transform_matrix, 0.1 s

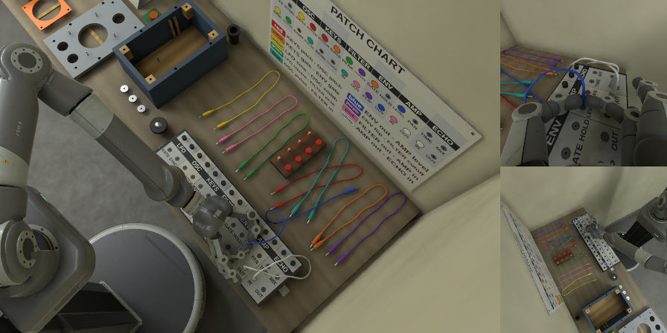R 417 -310 74, 14 -90 -42, -99 -15 0, 3, tips 0 -15 157, 30 94 176, 0 11 160, -30 99 174. Base. Camera 311 -425 1184, 23 22 -95, 66 -75 -2
matrix: 0.061 -0.989 0.137 0.417 -0.416 -0.150 -0.897 -0.310 0.907 -0.002 -0.421 0.074; gripper: 0.003; thumb: 0.000 -0.015 0.157; index: 0.030 0.094 0.176; middle: 0.000 0.011 0.160; ring: -0.030 0.099 0.174
base: 0.000 0.000 0.000

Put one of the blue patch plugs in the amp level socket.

matrix: 0.054 -0.989 0.140 0.418 -0.416 -0.149 -0.897 -0.311 0.908 -0.010 -0.420 0.070; gripper: 0.000; thumb: 0.000 0.002 0.146; middle: 0.000 -0.016 0.141; ring: -0.030 0.094 0.176
base: 0.000 0.000 0.001
